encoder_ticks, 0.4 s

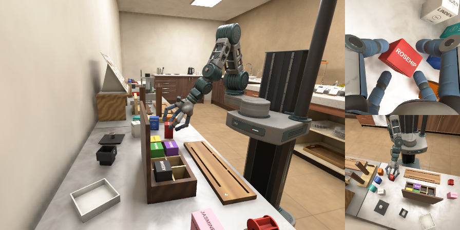R joints 100 -110 22 138 23 -10 127, 438 -221 77, 54 -29 -79, -48 -88 0, 68, tips 0 -44 157, 43 0 157, 0 43 157, -44 0 157. Torso joints 573. Camera 870 507 376, -49 -82 -28, -86 51 2
3183,795,2301,3613,2310,1929,3491,68,0,-44,157,43,0,157,0,43,157,-44,0,157,573

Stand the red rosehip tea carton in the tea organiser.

3183,796,2301,3612,2309,1930,3490,58,0,-39,157,39,0,157,0,38,157,-39,0,157,573
